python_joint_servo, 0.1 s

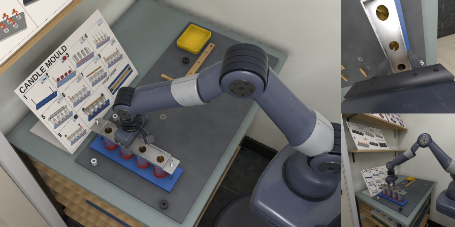R joints -27 52 68 0 60 20, 546 246 122, 0 0 -100, -12 99 0, 52. Torso joints 588. Base. Camera 102 642 1166, 34 -44 -83, -79 -62 1
arm.servo_j([-0.468, 0.906, 1.193, -0.002, 1.040, 0.348])
arm.gripper.move(0.052)
torso.move(0.588)
base.move(0.000, 0.000, 0.000)

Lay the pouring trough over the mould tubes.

arm.servo_j([-0.467, 0.909, 1.199, -0.002, 1.031, 0.348])
arm.gripper.move(0.042)
